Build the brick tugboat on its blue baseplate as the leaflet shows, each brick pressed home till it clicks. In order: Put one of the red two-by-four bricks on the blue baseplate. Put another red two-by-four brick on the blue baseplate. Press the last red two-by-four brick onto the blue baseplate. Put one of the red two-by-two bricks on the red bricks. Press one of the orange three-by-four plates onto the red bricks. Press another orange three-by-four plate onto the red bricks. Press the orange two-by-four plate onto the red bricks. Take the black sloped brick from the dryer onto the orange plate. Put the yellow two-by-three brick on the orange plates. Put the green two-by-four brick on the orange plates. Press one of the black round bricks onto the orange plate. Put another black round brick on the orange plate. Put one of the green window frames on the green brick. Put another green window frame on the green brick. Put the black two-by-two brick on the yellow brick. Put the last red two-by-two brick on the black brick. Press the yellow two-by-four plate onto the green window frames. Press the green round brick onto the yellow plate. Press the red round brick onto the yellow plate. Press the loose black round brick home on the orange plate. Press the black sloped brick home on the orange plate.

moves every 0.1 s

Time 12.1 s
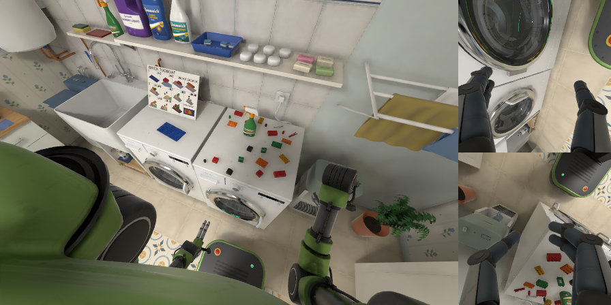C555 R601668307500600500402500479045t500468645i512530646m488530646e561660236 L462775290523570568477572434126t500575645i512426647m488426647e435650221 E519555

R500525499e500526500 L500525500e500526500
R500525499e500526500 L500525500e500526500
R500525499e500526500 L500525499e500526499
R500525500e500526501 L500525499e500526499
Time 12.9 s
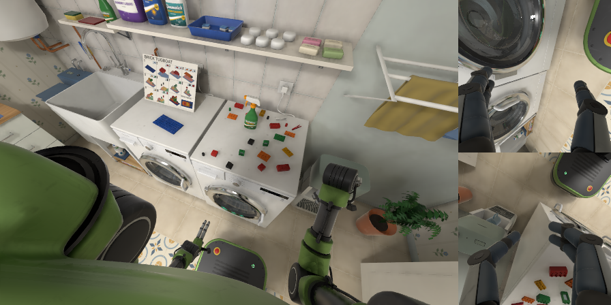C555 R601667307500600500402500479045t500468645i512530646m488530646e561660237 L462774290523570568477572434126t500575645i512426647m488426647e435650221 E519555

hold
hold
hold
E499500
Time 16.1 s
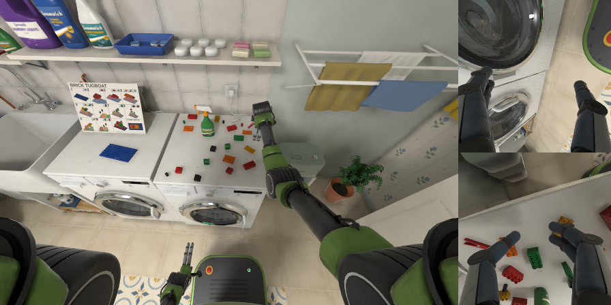C552 R541672418501600499477499403046t500468645i512531646m488531646e547628314 L446774273500570572500572430126t500575645i512426647m488426647e441650198 E500552

R489503527
R495501513 Le504500500
hold
hold
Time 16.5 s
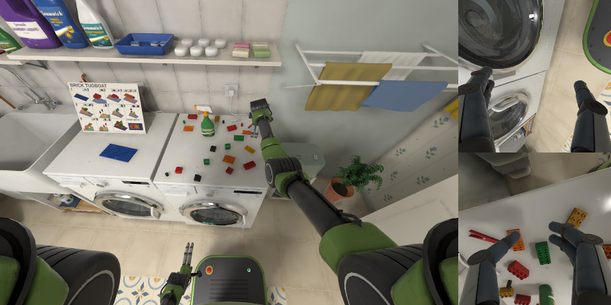C552 R539672423500600500478500402046t500468645i512531646m488531646e546620320 L446774273500570572500572430126t500575645i512426647m488426647e441650198 E500552

hold
hold
B501495505
B502485514
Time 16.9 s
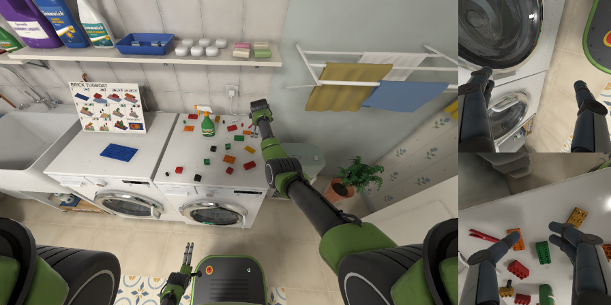C552 R540672423500600500478500402046t500468645i512531646m488531646e547620320 L446774273500570572500572430126t500575645i512426647m488426647e442650198 E500552

B504473524
B506463534
B508454543
B510446550
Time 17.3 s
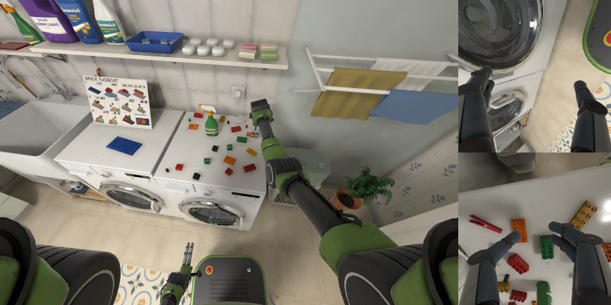C552 R540672423500600500478500402046t500468645i512531646m488531646e546620319 L446774273500570572500572430126t500575645i512426647m488426647e439650199 E500552

B511439556
B513435561
B514432565
B514430566
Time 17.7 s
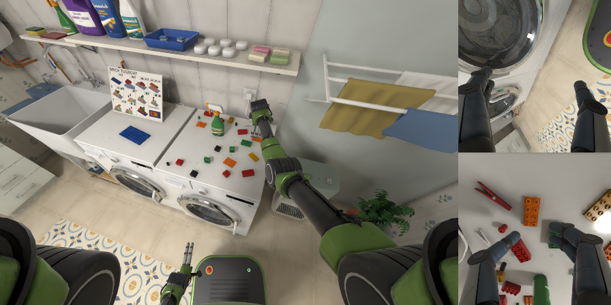C552 R539672424500600500478500402046t500468645i512531646m488531646e545620319 L446774274500569572500572431126t500575645i512426647m488426647e438650200 E500552

B514430565
B513432563
B512437559
B511443554
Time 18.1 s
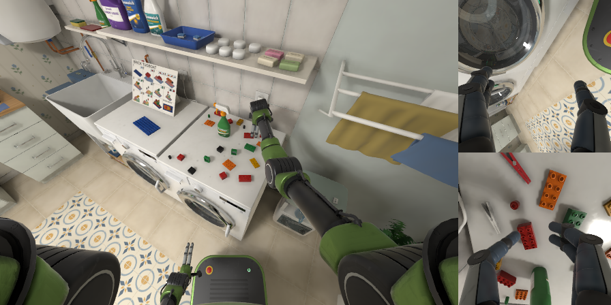C552 R539673423500600500478500402046t500468645i512531646m488531646e544620319 L445774273500570572500572430126t500575645i512426647m488426647e437650199 E500552

B509450547
B507458540
B505468530
B504479520
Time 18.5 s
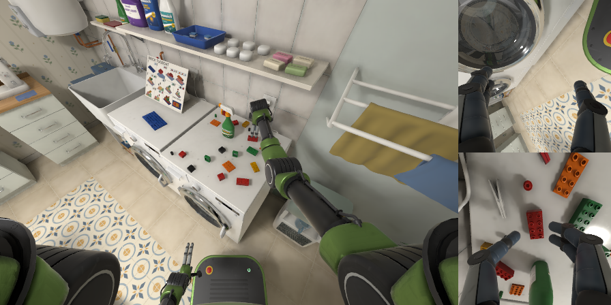C552 R539673423500600500478500402046t500468645i512531646m488531646e544620320 L445774273500570572500572430126t500575645i512426647m488426647e439650198 E500552

B502490509
hold
hold
hold
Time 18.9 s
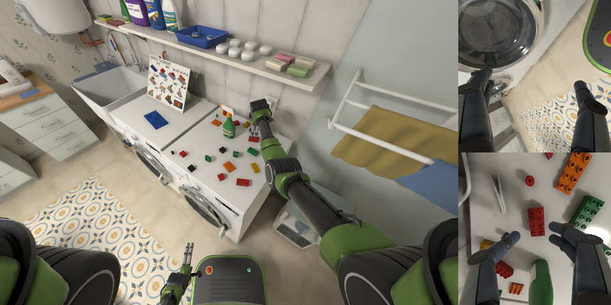C552 R539672423500600500478500402046t500468645i512531646m488531646e547620320 L446774273500570572500572430126t500575645i512426647m488426647e442650198 E500552

hold
hold
hold
hold
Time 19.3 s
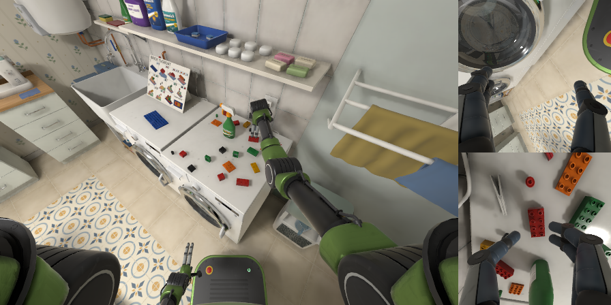C552 R539673423500600500478500402046t500468645i512531646m488531646e546620320 L445774273500570572500572430126t500575645i512426647m488426647e441650198 E500552

hold
R500486498
R501477497
R501487497
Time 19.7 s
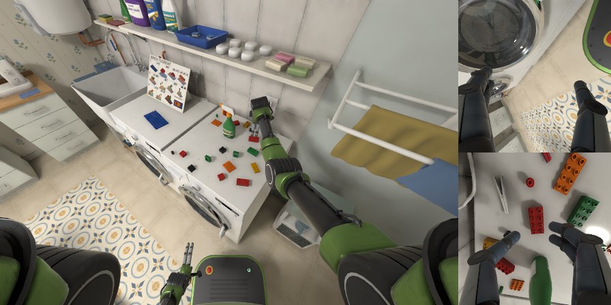C552 R539668423500600500478500402046t500468645i512531646m488531646e546620320 L446774273500570572500572430126t500575645i512426647m488426647e441650198 E500552

R501508497
R501518498
R501512499500501500500
hold
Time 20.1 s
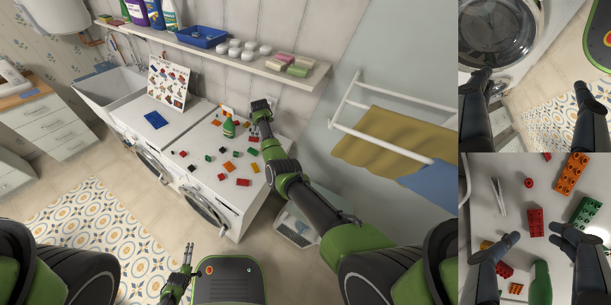C552 R540672423500600500477500403046t500468645i512531646m488531646e546621320 L446774273500570572500572430126t500575645i512426647m488426647e441650198 E500552

hold
hold
R499512498500499500500
R497525498500498500500
R497531497
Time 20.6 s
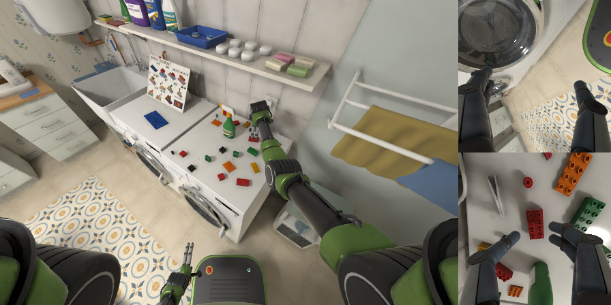C552 R539676423500600500478500402046t500468645i512531646m488531646e546621320 L446774273500570572500572430126t500575645i512426647m488426647e440650198 E500552

R499526498
R500515498 Le505500500
hold
hold
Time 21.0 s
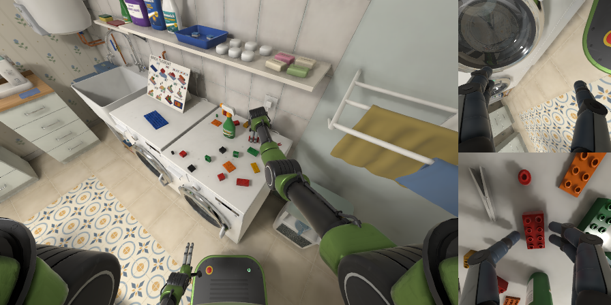C552 R539683422500600500479500402046t500468645i512531646m488531646e546621319 L446774273500570572500572430126t500575645i512426647m488426647e441650198 E500552

hold
hold
Rt500508500i500492500m500492500
Rt500512500i500488500m500488500
Rt500512500i500488500
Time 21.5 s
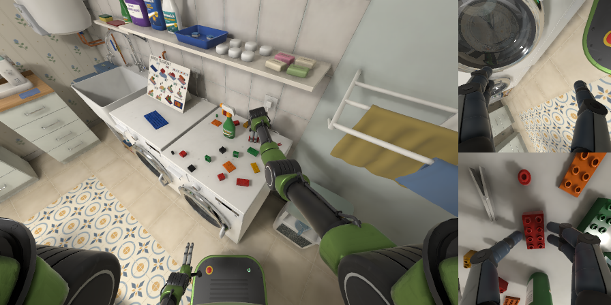C552 R539683422500600500479500402034t500474646i512525646m488525646e546621319 L446774273500570572500572430126t500575645i512426647m488426647e442650198 E500552

Rt500502500i500499500m500499500
Rt500508497i500495498m500495498
Rt500519492i500487495m500487495
Rt500528487i500478492m500478492
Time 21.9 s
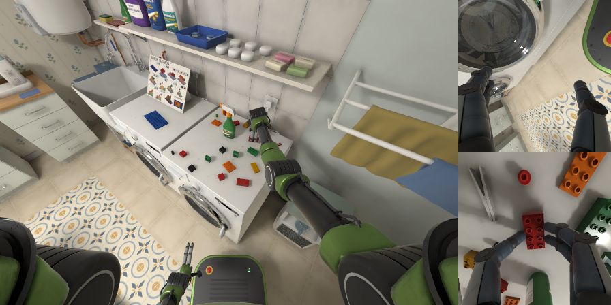C552 R539683422500600500479500402028t500478645i512522646m488522646e546621319 L446774273500570572500572430126t500575645i512426647m488426647e442650198 E500552

Rt500526488
R500497499i500477492m500478492
R500494499
R500489499
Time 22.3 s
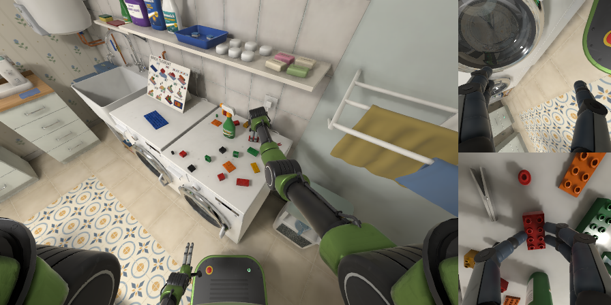C552 R539682422500600500479500402025t500480644i512522646m488522646e546621319 L446774273500570572500572430126t500575645i512426647m488426647e441650198 E500552

R500483499
R501477499
R501472499
R501474499
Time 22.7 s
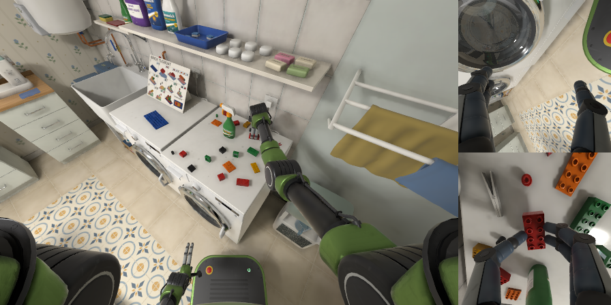C552 R539677422500600500479500402025t500480644i512522646m488522646e546622319 L446774273500570572500572430126t500575645i512426647m488426647e441650198 E500552

R500483499
hold
hold
hold
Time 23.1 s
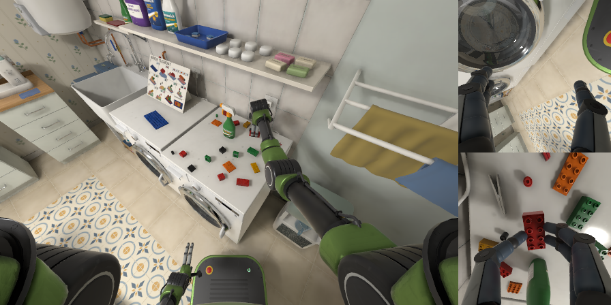C552 R539672422500600500479500402025t500480644i512522646m488522646e546621319 L446774273500570572500572430126t500575645i512426647m488426647e440650198 E500552

R501488489
R503479476
R505477456 Le505500500
R506484441
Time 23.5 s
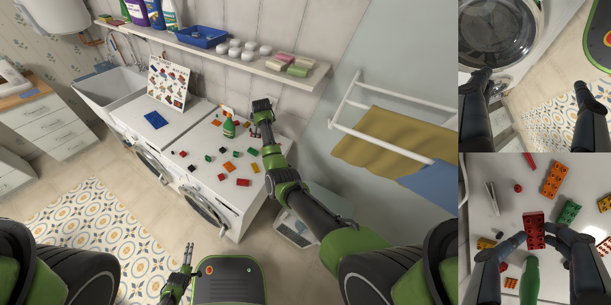C552 R540666413500600501479501402025t500480644i512522646m488522646e547628314 L446774273500570572500572430126t500575645i512426647m488426647e441650198 E500552

R507491433
R506496435
R505498443
R504499454
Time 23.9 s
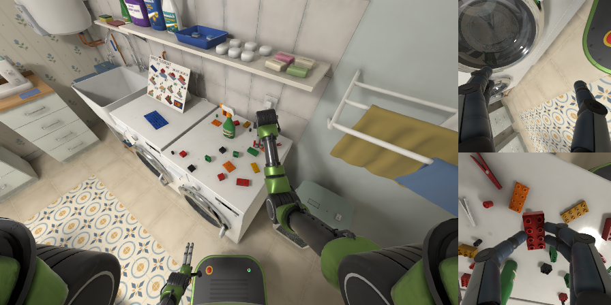C552 R542664393500600501479501402025t500480644i512522646m488522646e548643299 L446774273500569572500572431126t500575645i512426647m488426647e441650199 E500552

R503499470
hold
hold
hold
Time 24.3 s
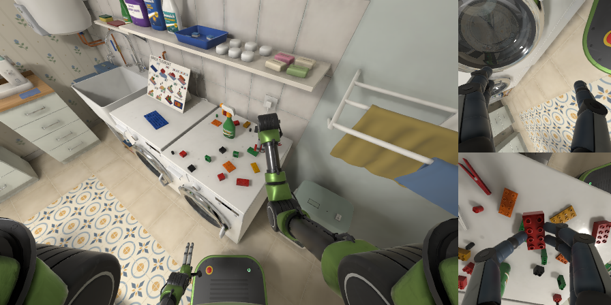C552 R542664388500600501479500402025t500480644i512522646m488522646e549647294 L446774273500570572500572430126t500575645i512426647m488426647e440650199 E500552

hold
B500501501
B501506509
B504516523
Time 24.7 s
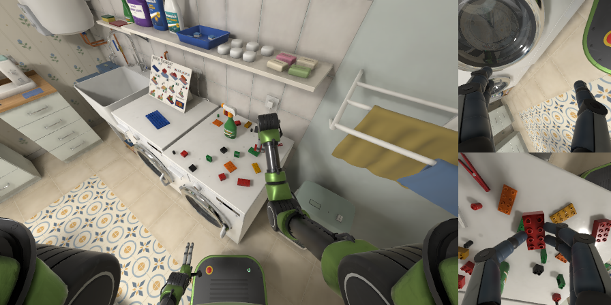C552 R542664388499600500479500402025t500480644i512522646m488522646e549646293 L445774274500569572500572431126t500575645i512426647m488426647e440650199 E500552

R498499499t500524490i500477491m500477492 B506528540
B508538554
B509545565
R497499499500500499500 B510550572
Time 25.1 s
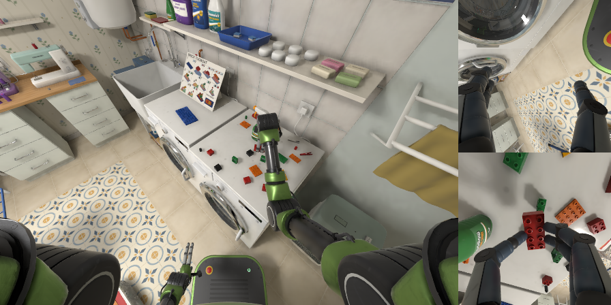C552 R542664387500600500479500402025t500479644i512522646m488522646e553646291 L445774273500570572500572430126t500575645i512426647m488426647e442650199 E500552

B510551574
B509549570
B508543562
B507535551
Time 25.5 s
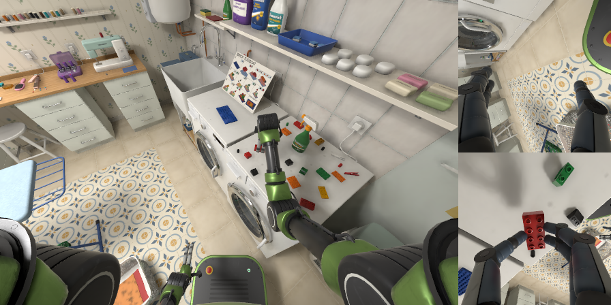C552 R543664387501600500479500402025t500479644i512522646m488522646e553646292 L447774273500570572500572430126t500575645i512426647m488426647e443650199 E500552

B505524536
B503512519
B504504508
B511503509
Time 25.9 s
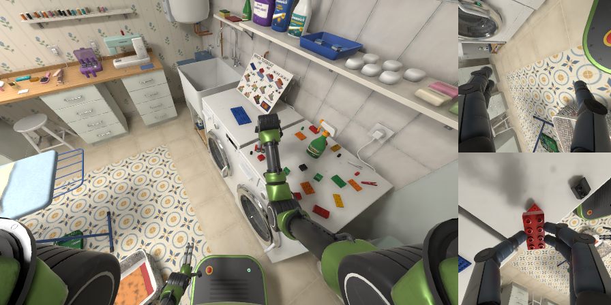C552 R543664388500600500479500402025t500479644i512522646m488522646e550647294 L446774274500569572500572431126t500575645i512426647m488426647e441650199 E500552

B522507516
B533511524
B542515531
B550519538
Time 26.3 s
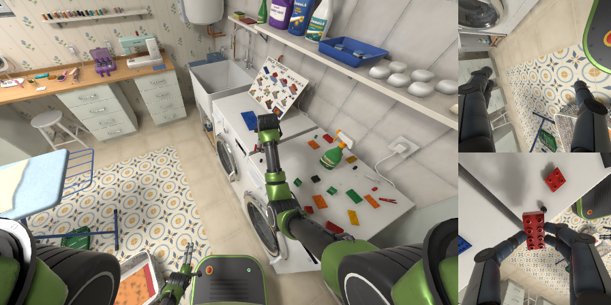C552 R542664388500600500479500402025t500479644i512522646m488522646e548646295 L445774274500569572500572431126t500575645i512426647m488426647e440650200 E500552

R499500501 B556522543
B561523547
B563523549
B564524549
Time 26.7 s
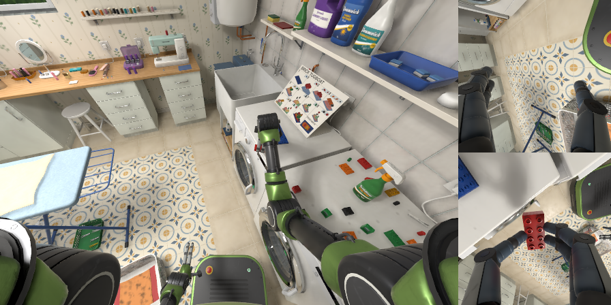C552 R542664388500600500479500402025t500479644i512522646m488522646e551646289 L445774273500570572500572430126t500575645i512426647m488426647e441650196 E500552

B562524548
B559523546
B555520543
B549517538
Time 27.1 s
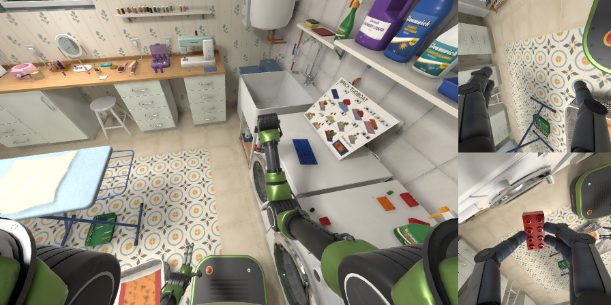C552 R543664387500600500479500402025t500479644i512522646m488522646e551646289 L446774273500570572500572430126t500575645i512426647m488426647e441650196 E500552

B540514531
B531511524
B521507516
B510504508
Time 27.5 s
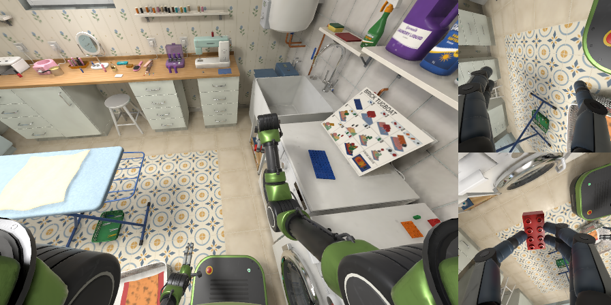C552 R543664386500600500479500402025t500479644i512522646m488522646e550646291 L446774272500570572500572430126t500575645i512426647m488426647e441650197 E500552

hold
hold
Rt500523491i500476490m500477491
hold
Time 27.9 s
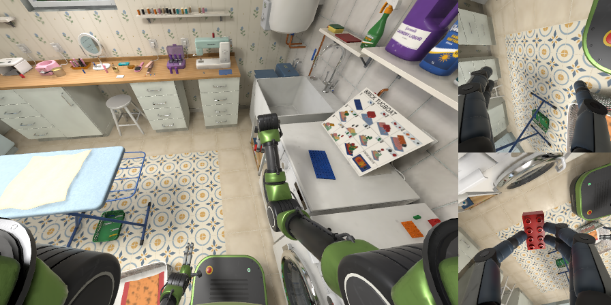C552 R542664388500600500479500402025t500479644i512521646m488521646e549647294 L446774274500569572500572431126t500575645i512426647m488426647e440650199 E500552

hold
hold
hold
hold
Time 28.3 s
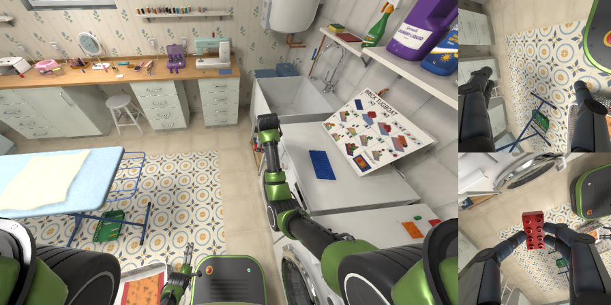C552 R542664387500600500479500402025t500479645i512521646m488521646e549646293 L446774273500570572500572430126t500575645i512426647m488426647e440650198 E500552

hold
hold
hold
R517496497
